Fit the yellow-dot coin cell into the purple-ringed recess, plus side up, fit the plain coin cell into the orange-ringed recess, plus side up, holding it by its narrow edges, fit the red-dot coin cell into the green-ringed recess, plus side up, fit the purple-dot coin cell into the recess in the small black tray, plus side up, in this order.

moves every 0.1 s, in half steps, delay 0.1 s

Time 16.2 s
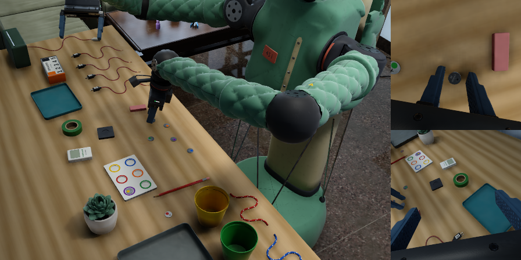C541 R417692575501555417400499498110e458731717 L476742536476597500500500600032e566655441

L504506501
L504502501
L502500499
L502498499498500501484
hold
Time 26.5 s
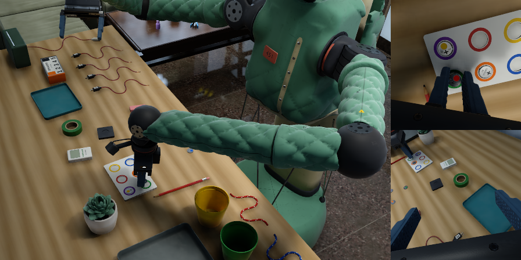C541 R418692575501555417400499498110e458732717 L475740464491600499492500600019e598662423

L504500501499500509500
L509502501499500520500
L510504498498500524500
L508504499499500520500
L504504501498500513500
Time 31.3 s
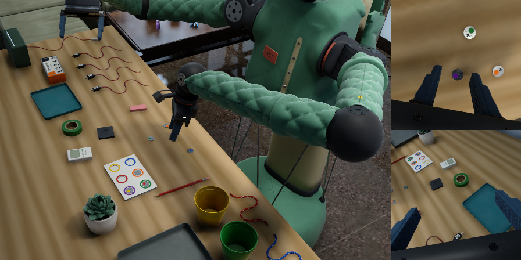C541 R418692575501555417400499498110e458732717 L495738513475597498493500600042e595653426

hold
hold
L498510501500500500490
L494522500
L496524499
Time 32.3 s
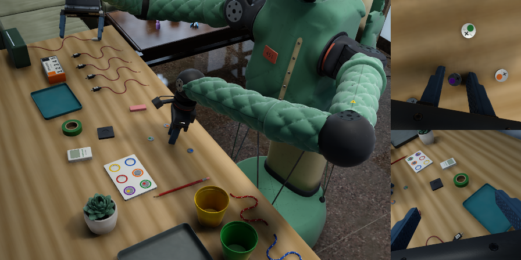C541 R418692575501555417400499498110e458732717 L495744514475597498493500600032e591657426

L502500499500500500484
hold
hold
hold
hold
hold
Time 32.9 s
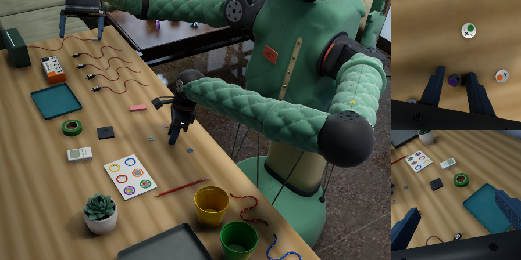C541 R418692575501555417400499498110e458732717 L495744514475597498493500600022e591657426

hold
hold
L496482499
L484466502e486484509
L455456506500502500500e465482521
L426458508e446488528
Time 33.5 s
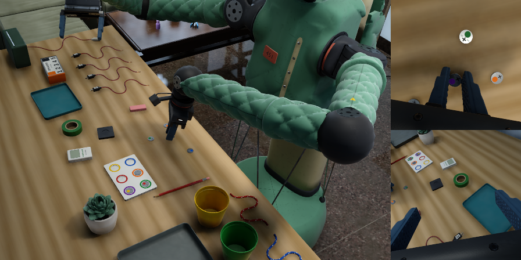C541 R418692575501555417400499498110e458731717 L492740514475597498493500600019e591655427

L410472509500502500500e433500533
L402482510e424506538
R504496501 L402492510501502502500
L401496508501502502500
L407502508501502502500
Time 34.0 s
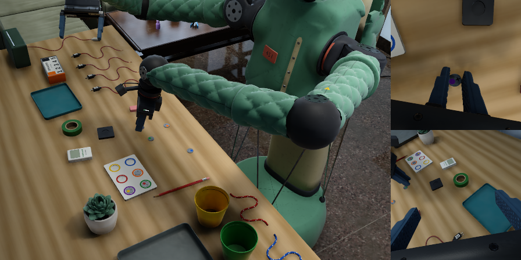C541 R418692575501555417400499498110e458731717 L463735516476597499495500600019e571655437

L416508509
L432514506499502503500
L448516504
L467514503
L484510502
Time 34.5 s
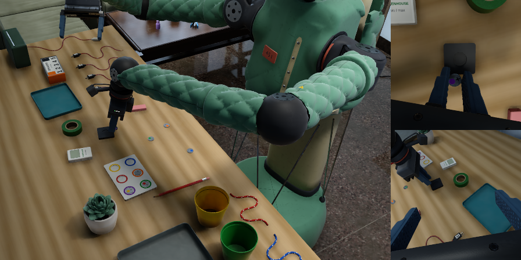C541 R418692575501555417400499498110e458731717 L446739518476597499496500600019e560660444

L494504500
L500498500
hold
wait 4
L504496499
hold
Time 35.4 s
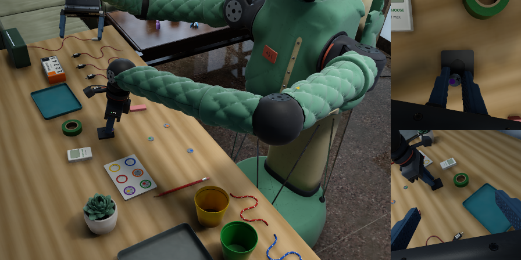C541 R418692575501555417400499498110e458731717 L445740518475597499496500600019e559661444

hold
hold
L492496501e483504512
L482498502
L479502501
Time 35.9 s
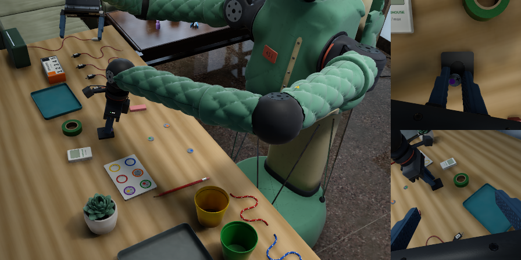C541 R418692575501555417400499498110e458731717 L443740518475597499496500600019e557660446

L483506500
L492506501
L498504501
L502504499
hold
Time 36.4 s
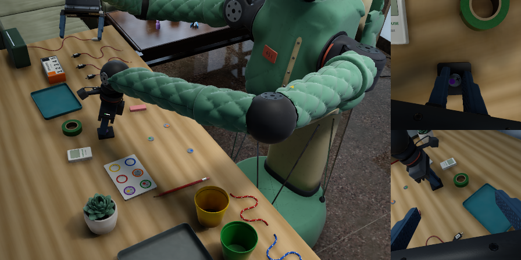C541 R418692575501555417400499498110e458731717 L440742518475597499496500600019e555662447

hold
hold
L504496501
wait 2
L503500501
hold
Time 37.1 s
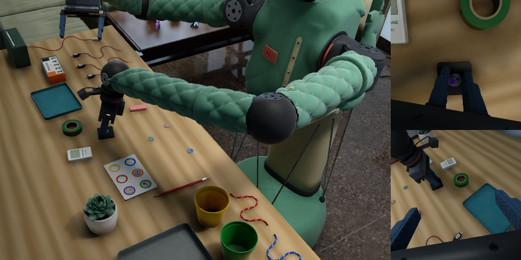C541 R418692575501555417400499498110e458731717 L441742518475597499496500600019e555662447

hold
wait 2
L504498499500502500508
hold
L502498499500500500500
hold
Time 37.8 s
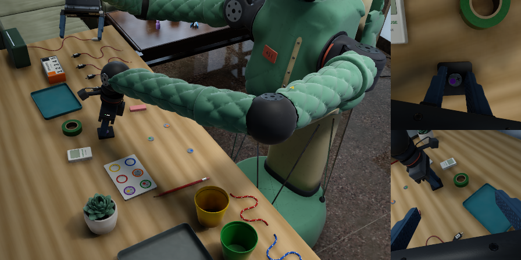C541 R418692575501555417400499498110e458731717 L441742518475597499497500600027e556662447

hold
hold
L509480501500500500515
L517458500
L536432500
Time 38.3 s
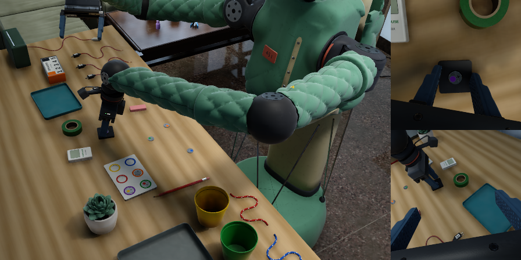C541 R418692575501555417400499498110e458731717 L441740518475597499497500600042e556662447

L556416501
L570414500e543454482
L571422502
L565440502
L554452502
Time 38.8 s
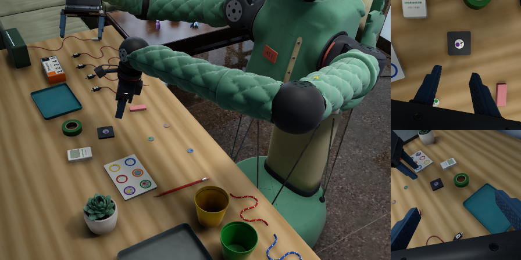C541 R418692575501555417400499498110e458731717 L456721519475597499497500600042e567650442

L537466502
L523480500
L513490500
hold
hold
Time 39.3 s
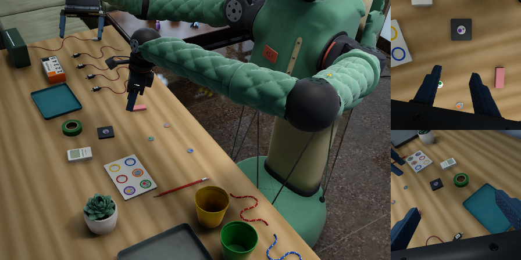C541 R418692575501555417400499498110e458731717 L463715519475597499497500600042e573645439

hold
hold
hold
hold
hold
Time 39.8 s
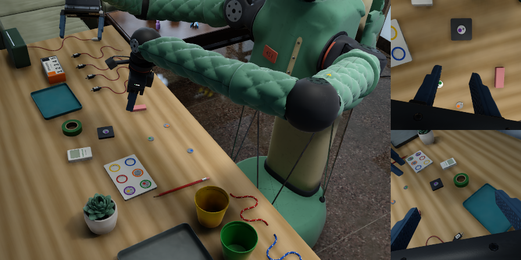C541 R418692575501555417400499498110e458731717 L463715519475597499497500600042e573645439

hold
hold
hold
hold
hold
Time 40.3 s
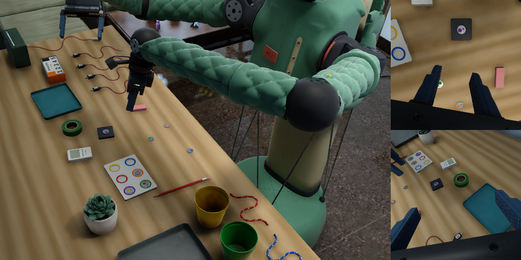C541 R418692575501555417400499498110e458731717 L463715519475597499497500600042e573645439

done
